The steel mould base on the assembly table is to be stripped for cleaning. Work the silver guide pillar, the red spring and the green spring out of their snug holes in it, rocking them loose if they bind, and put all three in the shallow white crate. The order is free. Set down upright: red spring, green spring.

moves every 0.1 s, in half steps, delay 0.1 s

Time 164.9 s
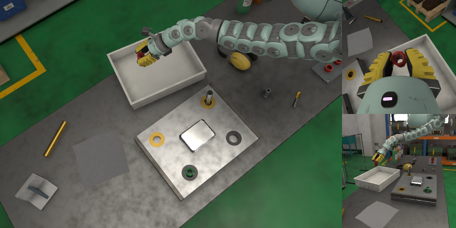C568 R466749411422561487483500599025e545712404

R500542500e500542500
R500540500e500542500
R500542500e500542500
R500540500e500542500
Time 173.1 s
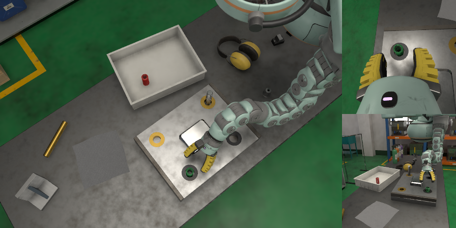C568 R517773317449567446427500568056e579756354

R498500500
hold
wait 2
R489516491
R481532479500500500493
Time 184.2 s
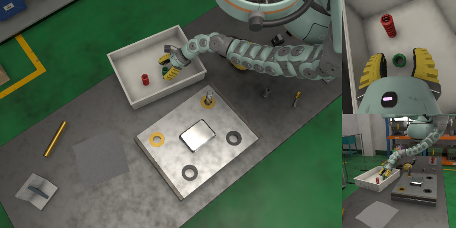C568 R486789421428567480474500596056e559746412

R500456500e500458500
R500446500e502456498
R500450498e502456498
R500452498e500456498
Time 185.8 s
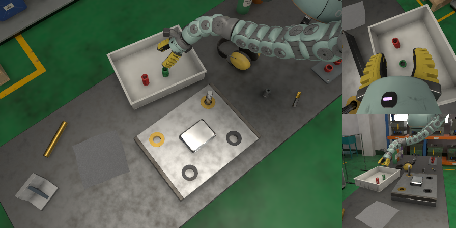C568 R486763421429567480474500596056e559720412

R502476498
R508458494
R523462481500502502500
R538480468
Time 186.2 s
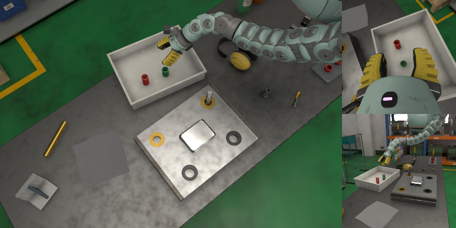C568 R487758421428567481474500597056e560720411

R550490457498502502500
R557490451498502504500
R567496444498502504500e576542462
R577500440498504504500
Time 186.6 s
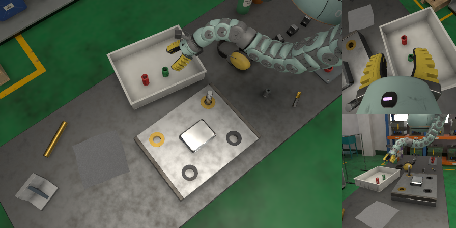C568 R497755412426565482476499597056e571728404

R583502437496504504500
R587500435496504504500
R589500437498504504500
R591500437498504506500
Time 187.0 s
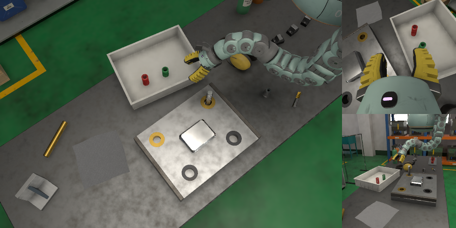C568 R514755399424563484479500598056e589735395

R593500441498504506500
R591506445498504506500e599506440
R585516449e597502446
R568532460498502502500e582502457
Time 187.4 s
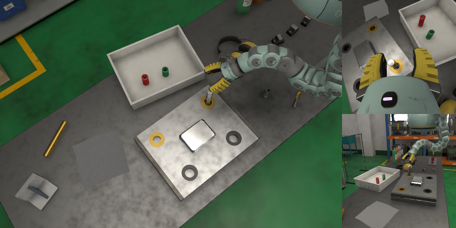C568 R533756388421560486482499598056e608738382

R541546476e555508475
R516542491e528508492
R502526498
hold
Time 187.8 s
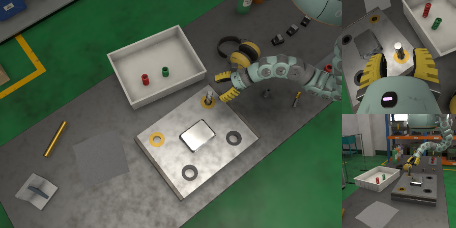C568 R540763384421559486482500598056e620739376

R500502498500500500500
hold
hold
hold
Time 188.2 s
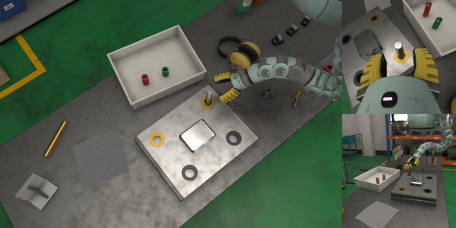C568 R540764384421559486482500598056e620739376

R486514499
R472530496500500500490
R462538494
R464536494500500500481
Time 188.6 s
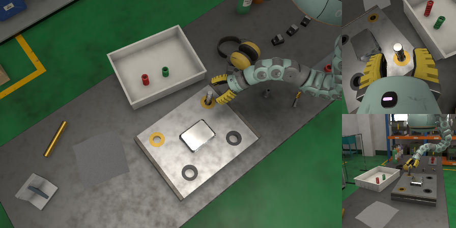C568 R536768383420559486482500598055e618741377

R472530496
R480522497
R490514499
hold
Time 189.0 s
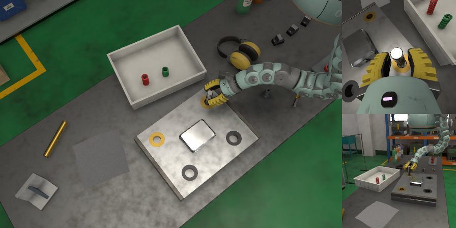C568 R531774382421559485482501598038e613743377

hold
R502498500502500500462
hold
R500500500500500500500
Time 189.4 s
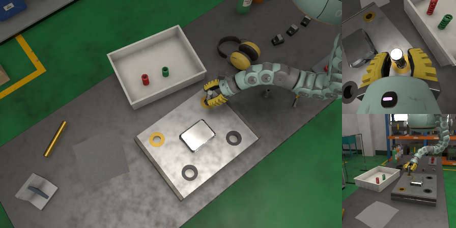C568 R531774382421559486482500598038e612743377

hold
hold
hold
hold
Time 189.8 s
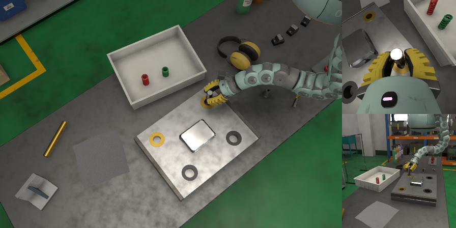C568 R531774382421559486482500598022e612743377

hold
hold
hold
hold
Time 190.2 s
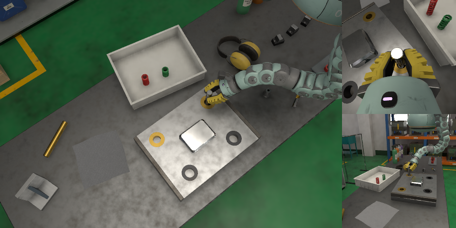C568 R531773382420559486483500598018e612743377

hold
R506500500498500506500
R512498501499500510500
R506494500498500504500
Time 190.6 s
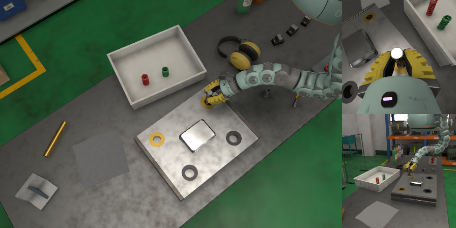C568 R531773382419557486482500598018e613743377

R490494497500500492500
R478492493503500480500
R476490495503500478500
R490488499500500496500
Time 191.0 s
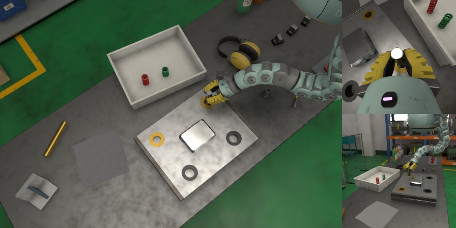C568 R530773382424563487483499598018e611743376

R510490501497500516500e533504512
R526494503495500524500e557506517
R524494505497500520500
R504490500498500506500
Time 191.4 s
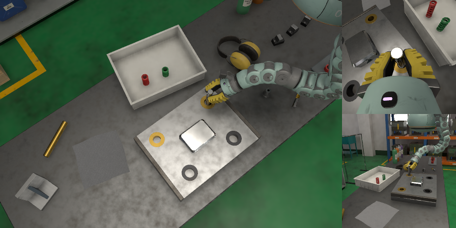C568 R532771382419556485482500598018e613743377

R486492497501500490500
R474490493503500478500
R476492495503500476500
R492490498500500496500
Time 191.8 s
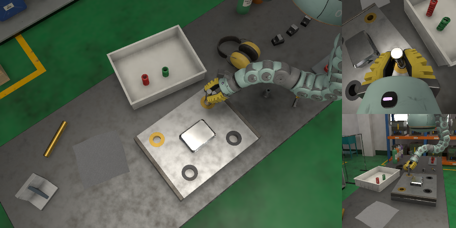C568 R530770382424563487482500598018e611742376

R510490501497500516500
R524492505497500524500
R522492505497500518500
R506492500498500504500
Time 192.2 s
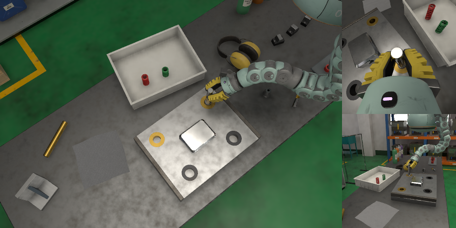C568 R532768382419556485482500598018e613742376

R488492497502500492500
R484488497501500490500
R492488498
R500492500
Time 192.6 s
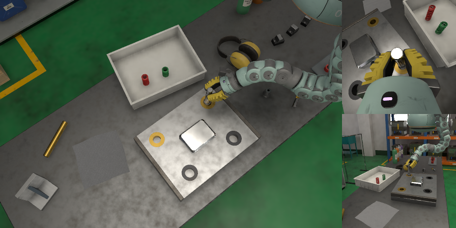C568 R531766382421559486482500598018e611741375

hold
R500498500
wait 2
R490478509500502500500
R479460519500504500500
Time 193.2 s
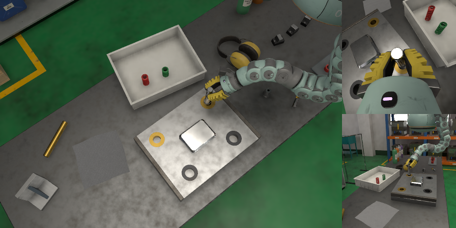C568 R531766382421559486482500598018e610741375

R452458543500510502500
R431474564500516502500
R420486579500520500500
R422492582500520500500e420492547
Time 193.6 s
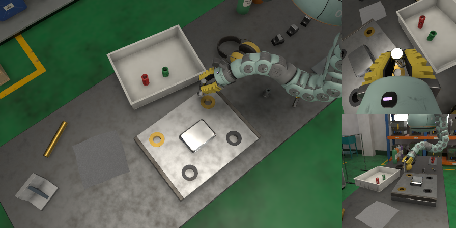C568 R522760390420559491489500599018e601740377

R425496584502520500500e425488552
R427496588502520500500
R429494590500520500500
R433496592500520500500
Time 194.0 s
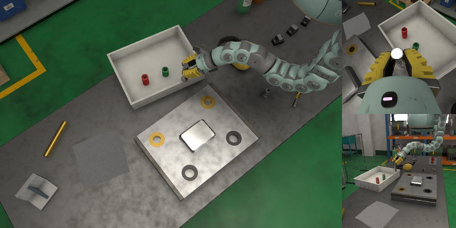C568 R506759406419559502502500600018e585737387

R435494596502520500500
R439494596502520500500
R445494591500518500500
R453496583500516500500
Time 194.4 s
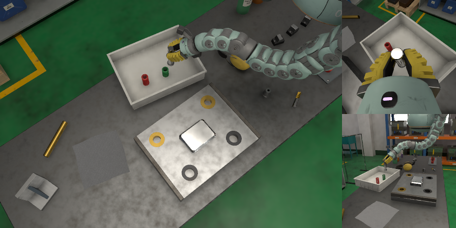C568 R491758427420559514517500599018e568729401

R458494572500514500500
R465494562500512500500
R478496541500508500500
R491498521
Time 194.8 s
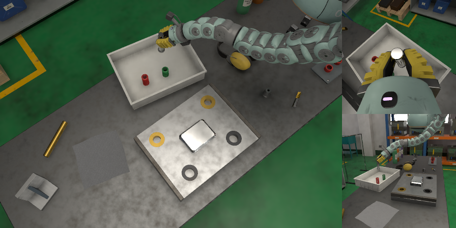C568 R483757440421559520525500597018e560722409

hold
hold
hold
R500500500
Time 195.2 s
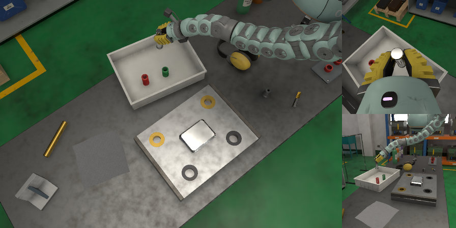C568 R482757443422559521526500596018e558720411

R500508500e500510498
R500524500e500526498
R500540500e500540498
R500552502e500544502
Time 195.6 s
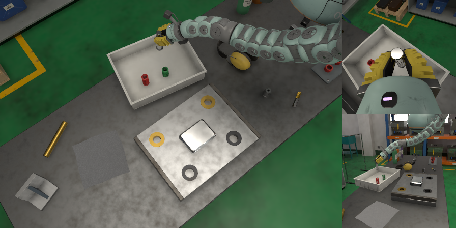C568 R482760442422559521526500596018e558722410

R500550500e498544502
R500544500e500542500
R498536500e500540500
R498538500e500542500
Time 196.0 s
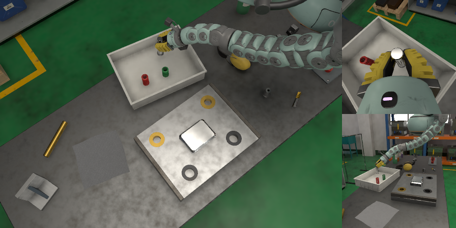C568 R482772442422559521526500596018e558733410

R500540502e500542500
R500540498e500542500
R500534500e502540500
R500520502e504538498
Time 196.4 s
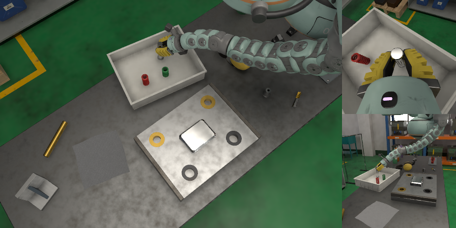C568 R482779442422559521526500596018e558739411

Re502522498
R500506498
hold
hold
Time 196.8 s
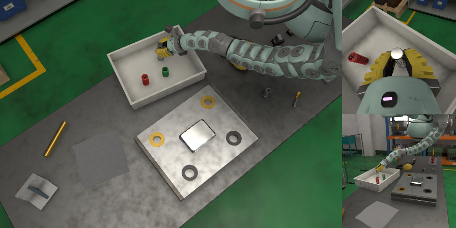C568 R482780442422558521526500596018e558744410

hold
R500506500500500500540
R500506500500500500540
R502506500500500500540
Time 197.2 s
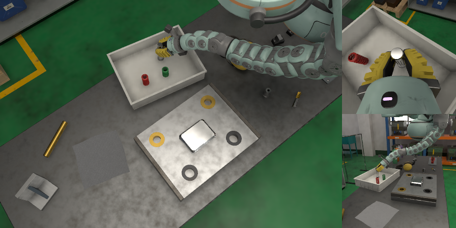C568 R482780442422559521526500596018e558743410

R502506500500500500540
hold
hold
hold
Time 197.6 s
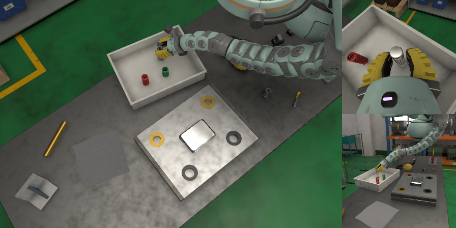C568 R482781442422559521526500596037e558743410

hold
hold
hold
R500492500
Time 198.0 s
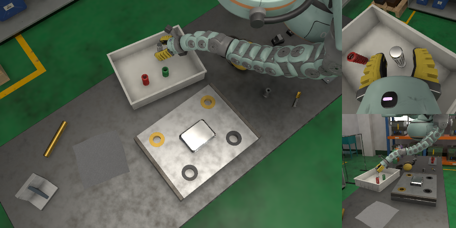C568 R482781442422559521526500596055e558743410

R500474500
R502452498
R506436496
R516430495
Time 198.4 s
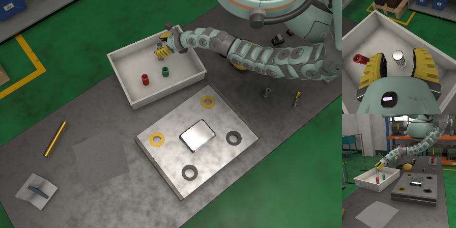C568 R482774442422559521526500596055e559743410

R524434495
R528448492e516502493
R526462493
R516468497
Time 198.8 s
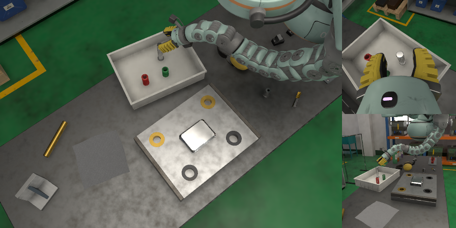C568 R488763441422559522527500596055e563743410

R508484500
hold
hold
hold
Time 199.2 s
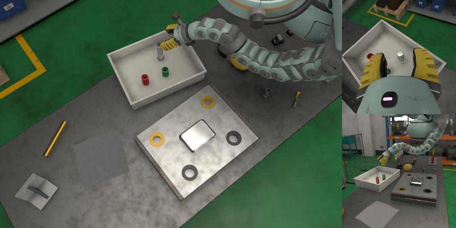C568 R489760441422559522527500596055e564743409

hold
hold
hold
hold
